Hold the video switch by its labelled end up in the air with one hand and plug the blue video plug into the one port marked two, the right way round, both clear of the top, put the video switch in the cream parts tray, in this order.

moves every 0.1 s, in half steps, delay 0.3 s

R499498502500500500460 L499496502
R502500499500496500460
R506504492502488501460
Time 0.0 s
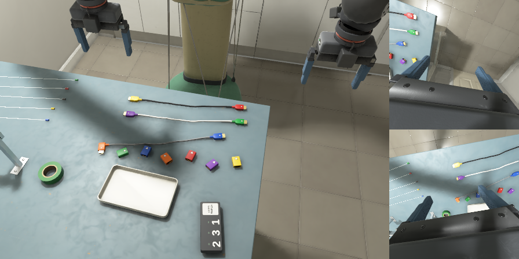C552 R439621411500600500599500484110e343581492 L580625383500600500599500485110e665588476

R515510481509474504477
R529518469514458504500
R539528456517444508500
R544534448519434509500e592502422
R548536443524428510500e605474423
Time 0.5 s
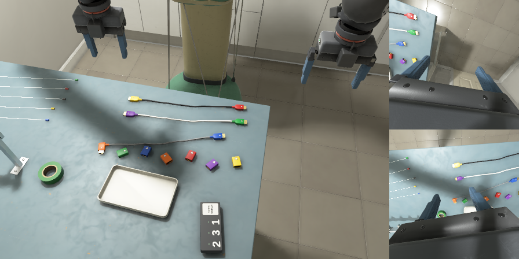C552 R442624406497600506600503503068e349582486 L580625383500600500599500485110e665588476

R548532443524426510500e614456426
R548532441520424511500e620458431
R545534438518424514500e631456434
R544534434515426517500e633470440
R544530434510426520500e626494446 L497496503
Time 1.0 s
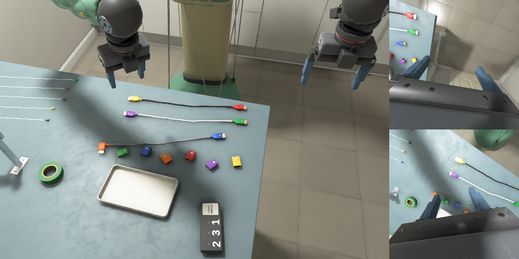C552 R456635389478596520573503568068e374575469 L580626383500600500599500485110e665588476

R545534431505424524500e621512451
R545534429501426525500e615514459
R546534427499424525500e613514464
R548532426499424525500e604516471
R550530426497426526500e594518478
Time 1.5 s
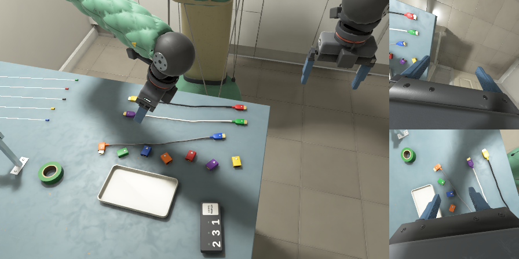C552 R468645370451587503513504599068e403570456 L580626383500600500599500485110e665588476

R552532425494424524500e578532480
R554532425489424522500
R554532425485426519500
R557532422480424516500
R561532423477424515500
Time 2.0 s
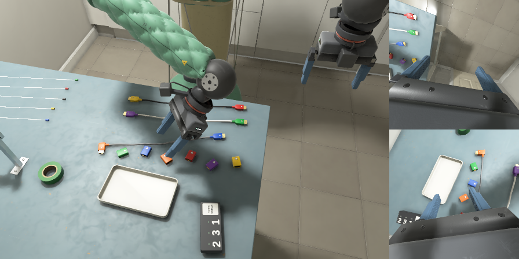C552 R480653352443576468454502589068e421572452 L580626383500600500599500485110e665588476

R562530426477424513500e523536492
R565530428476424511500e521538492
R561526435478430510500e517544493
R557526443482436509500e519550493
R542518459485450506500e519544493
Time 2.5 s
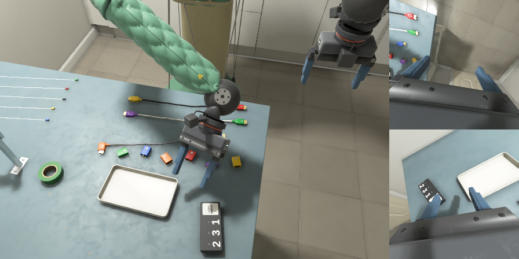C552 R496662331470559425408504539068e426577450 L580625383500600500599500485110e665588476

R528510475488466503500
R514504492494482500500
R504500499498492499500
hold
hold
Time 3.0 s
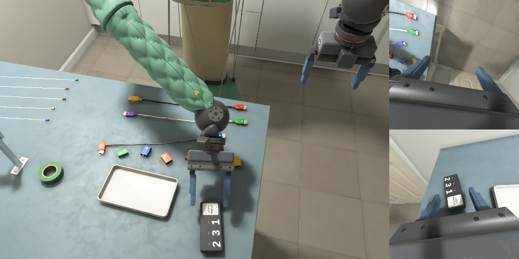C552 R507667320498549413400500502068e426582449 L580625383500600500599500485110e665588476

R497496503
hold
hold
R497494505
R495492505
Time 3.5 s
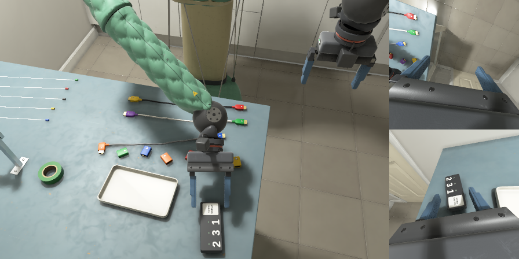C552 R506667320499549413400500501068e426582450 L580625383500600500599500485110e665588476

hold
hold
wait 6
R500502500
R501510496
R502522491
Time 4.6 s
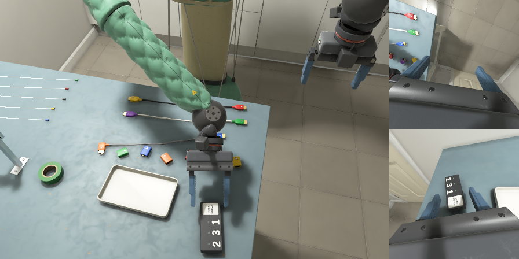C552 R506666320499549413400500501068e425582450 L580625383500600500599500485110e665588476

R501530487
R501530489498498501500
R498522492
R498512499
hold
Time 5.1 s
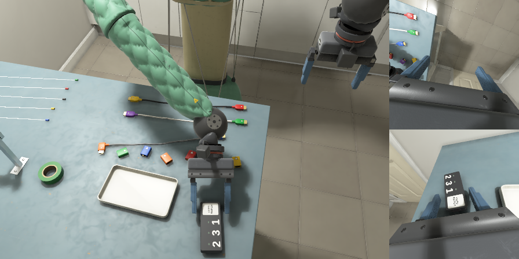C552 R507673317500549413400500500068e428588449 L580626383500600500599500485110e665588476

R499500504
hold
R499498502500500500460
R499496502500500500460
R499496502500500500460
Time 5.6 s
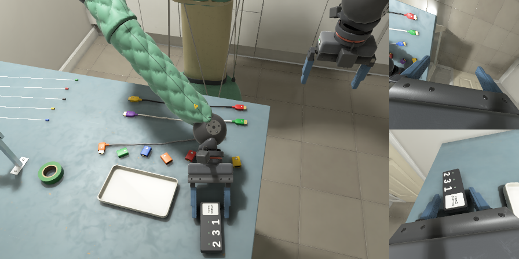C552 R507675317500548412400500500068e429590449 L580625383500600500599500485110e665588476

R499496502500500500460
R499496502500500500490
R497498505500500500490
R497498505500500500490
hold
hold
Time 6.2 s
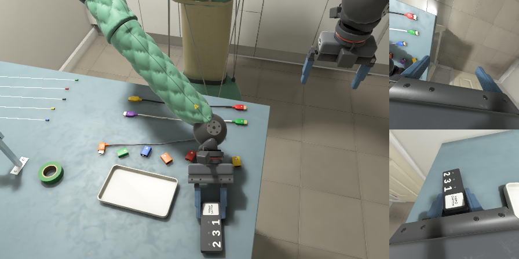C552 R507675316500548412400500500050e429590449 L580625383500600500599500485110e665588476

R499496502
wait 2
R497488505
R498478507
R495462512500498500500
R492450517500494500500
R483448528500488500500
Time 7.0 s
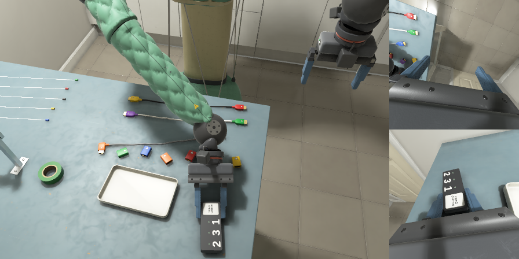C552 R507674317500548412400500500050e428589449 L580626383500600500599500485110e665588476

R473456537499480498500e451468510 L497496503500500500460
R462468544499472498500e430474516 L494498502500500500460
R454478552500466500500 L492500502499504498460
R452486557500462500500 L480508502501510498460
R450488558500460500500 L465518501503518497469
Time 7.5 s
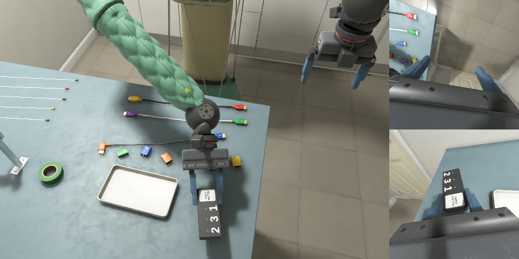C552 R503663323510548413401500489050e414577452 L580625383500600500599500485098e665588475

R449488556502460499500 L444532499507530494500
R450488558502462499500 L429540499508540492500
R450488560500462500500 L417548500507546490500
R450488560500460500500 L413550502509546489500e427512433
R448486560500460500500 L411552500509548489500e420514431
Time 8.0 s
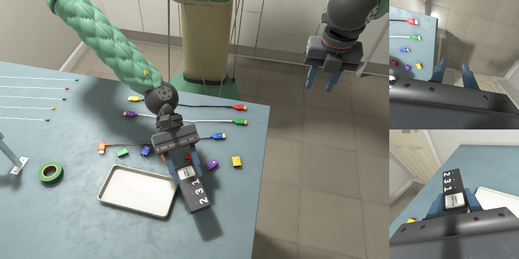C552 R490660339540549422411500454050e387573462 L569632382505600504593497464038e657590468

R448486560499460498500 L412548498510548491500e420516435
R449488562501462498500 L415550499510546491500e419520440
R448488560500462500500 L412552498508548492500e410520438
R453488555500464500500 L410552498507548490500
R461490546500470500500 L415552499509548489500
